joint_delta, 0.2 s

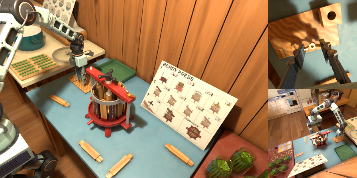R joints -33 50 -10 84 11 48 19, 542 253 59, -1 0 -100, -1 -100 0, 42. Torso joints 330. Base. Camera 79 -570 787, 58 48 -66, 68 -73 7

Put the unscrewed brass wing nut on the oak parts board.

R499512503502502486501488
